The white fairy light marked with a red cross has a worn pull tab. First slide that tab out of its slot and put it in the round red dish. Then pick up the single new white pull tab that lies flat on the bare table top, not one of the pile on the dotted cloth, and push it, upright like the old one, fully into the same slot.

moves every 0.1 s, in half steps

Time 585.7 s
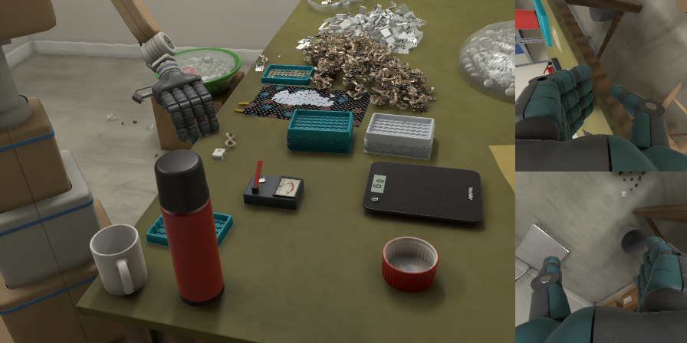C534 R366635351500600500588500547157t500404681i543593684m514593684r486593684l457593684e323566421 L449669548537557427479582553035t500532680i543471683m514471683r486471683l457471683e384565626

L498500504500508500500
L502502505500514500500
L503502508500520500500
L503502508502524501500r500502500
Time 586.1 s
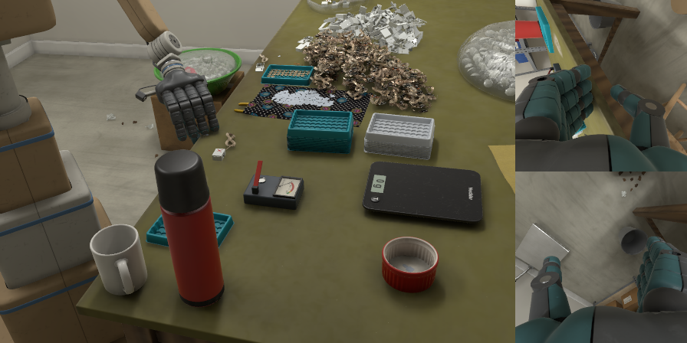C534 R366635351500600500588500547157t500404681i543593684m514593684r486593684l457593684e323566421 L449669549530557424484582555035t500532680i543471684m514471684r486471684l457471684e389564627

L504502506502528501500
L504500506502528501500
L503500508502528501500
L504500506502528501500r500503500
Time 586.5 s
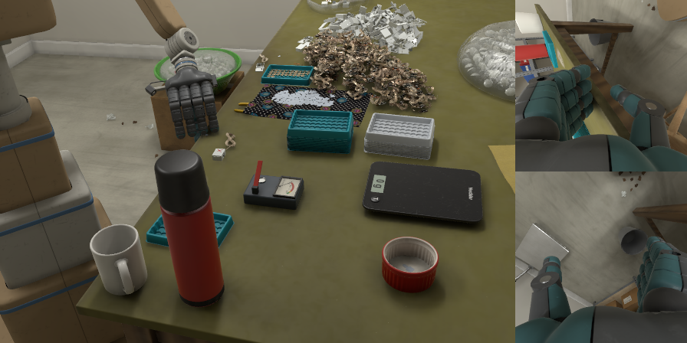C534 R366635351500600500588500547157t500404681i543593684m514593684r486593684l457593684e323566421 L450669550516557420494582557035t500532680i543471684m514471684r486471684l457471684e399564628

L504500506500526500500
L504500506500526500500
L502500505502524501500
L503500503502520501500r500504500
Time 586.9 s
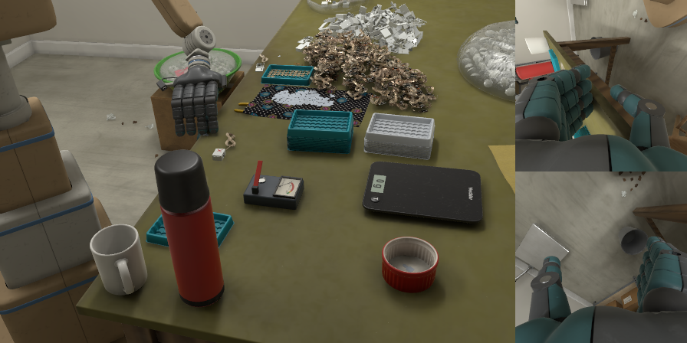C534 R366635351500600500588500547157t500404681i543593684m514593684r486593684l457593684e322566421 L451669551500557418506582557035t500532680i543471684m514471684r486471684l457471684e408564627

L503500503502514501500
L501500503502510501500
L499498502
hold
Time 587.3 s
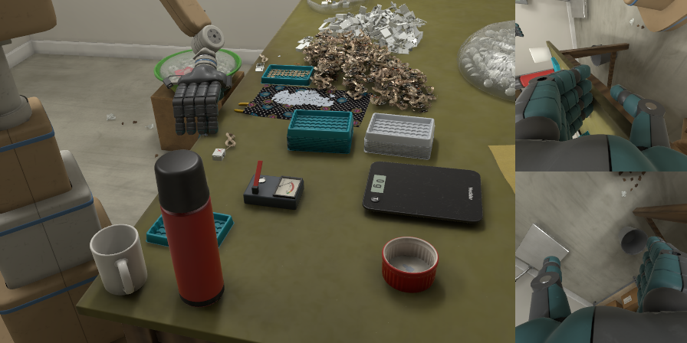C534 R366635351500600500588500547157t500404681i543593684m514593684r486593684l457593684e322566421 L452669551492557418511582556035t500532680i543471684m514471684r486471684l457471684e412564626

hold
L500500500r500504500
L503500499
Lr500505499
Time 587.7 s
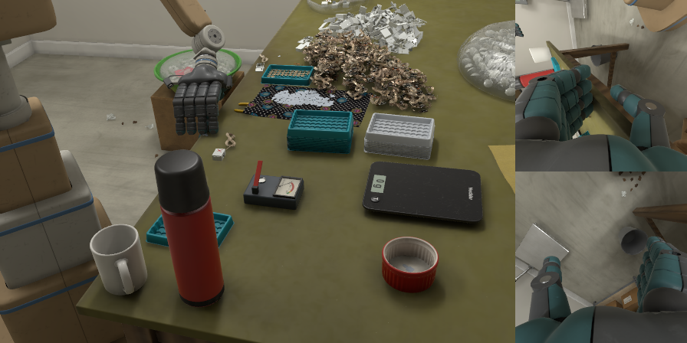C534 R366635351500600500588500547157t500404681i543593684m514593684r486593684l457593684e322566421 L452669551492557418511582556035t500532680i543471684m514471684r486471684l457471684e412564626

L503500499
hold
hold
L499496502
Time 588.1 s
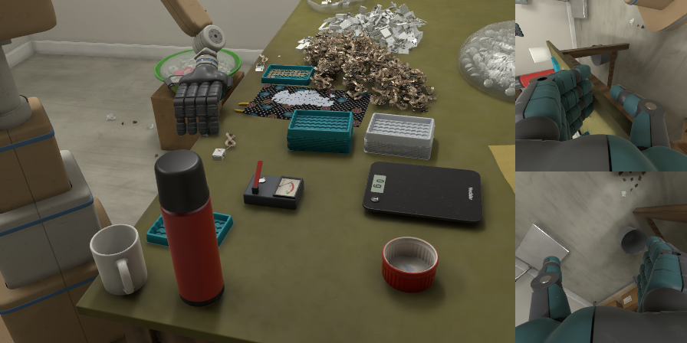C534 R366635351500600500588500547157t500404681i543593684m514593684r486593684l457593684e322566421 L452669551492557418511582556035t500532680i543471684m514471684r486471684l457471684e413564626

L497494501
L496492500500496500500
L493490501497492501500
L488488502496490500500
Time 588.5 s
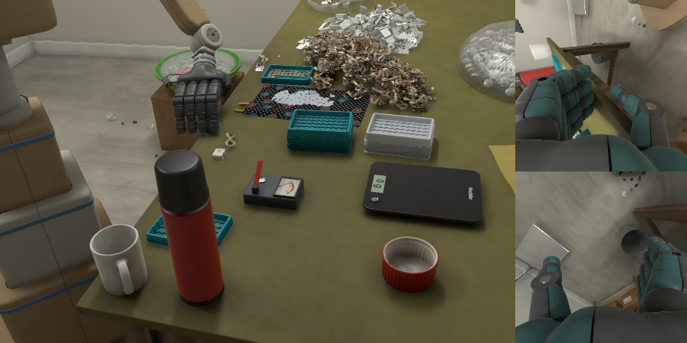C534 R366635351500600500588500547157t500404681i543593684m514593684r486593684l457593684e322566421 L452668551494557418509582556034t500532680i543472683m514472683r486472683l457472683e411563627

L488488503496490498500r500501500
L490490502498492499500r500499500
L491492501497492501500
hold
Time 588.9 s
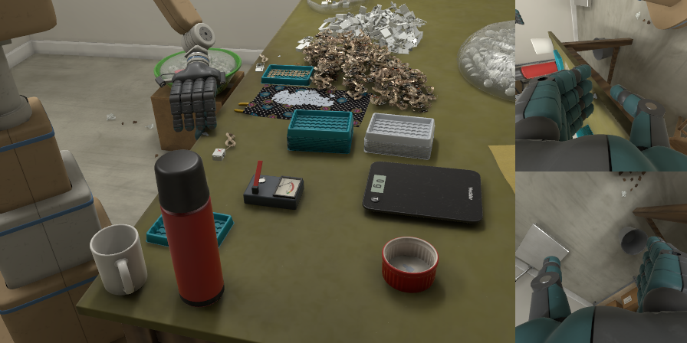C534 R366635351500600500588500547157t500404681i543593684m514593684r486593684l457593684e322566421 L450666551500555417505583555034t500532680i543472683m514472683r486472683l457472683e407562628

hold
hold
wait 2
L498496499500496500500
L496496498500492500500
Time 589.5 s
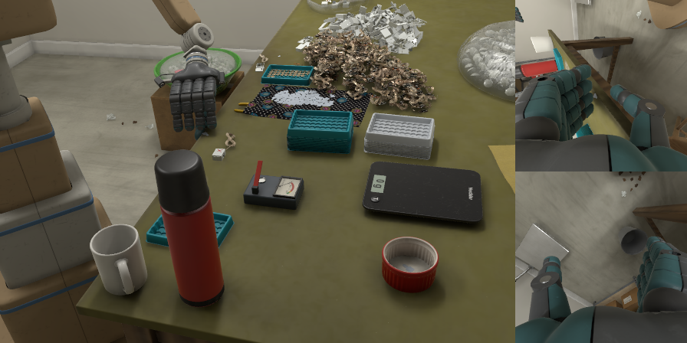C534 R366635351500600500588500547157t500404681i543593684m514593684r486593684l457593684e322566421 L450666551502555417503583555034t500532680i543472683m514472683r486472683l457472683e407562628

L496496498501488498500
L497498497501484498500
L494498498500484500500
L494498498500482500500
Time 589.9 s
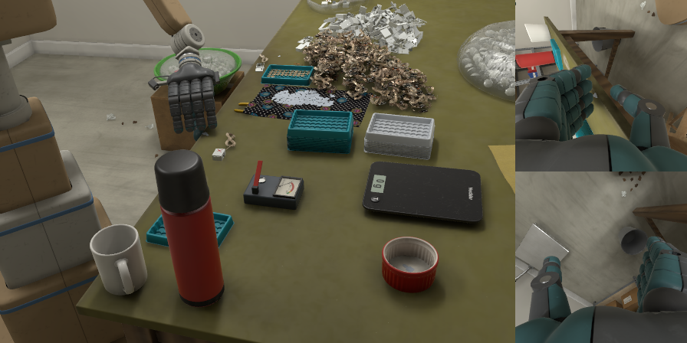C534 R366635351500600500588500547157t500404681i543593684m514593684r486593684l457593684e322566421 L450667550511555418497583556034t500532680i543472683m514472683r486472683l457472683e402562629

L497498497502482501500
L497498497502482501500
L496498498501482498500
L494498498501482498500
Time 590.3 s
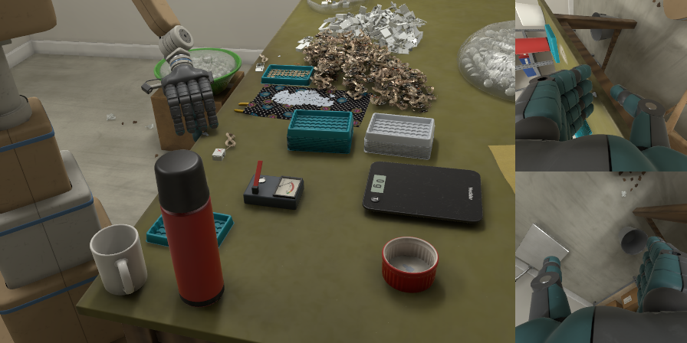C534 R366635351500600500588500547157t500404681i543593684m514593684r486593684l457593684e322566421 L449667550521556420490583556034t500532680i543472683m514472683r486472683l457472683e395562629

L495498496500482500500
L498498495500484500500
L497498497502482501500
L497498497503482499500
